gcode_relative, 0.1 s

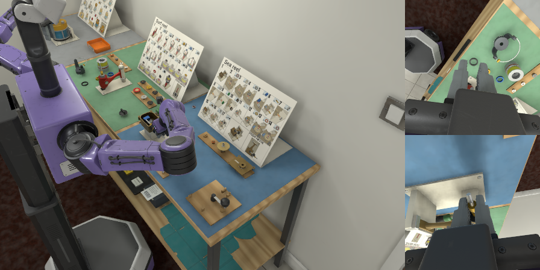R 391 -44 90, -6 50 -86, -99 -11 0, 13. L 167 696 256, 0 0 -100, 84 54 0, 17. Base. Camera -10 -1050 1043, 38 64 -67, 86 -51 0

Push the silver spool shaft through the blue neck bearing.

T1 G91 G1 X0.0 Y0.0 Z0.0 A0.0 B0.0 C0.0 S22.7
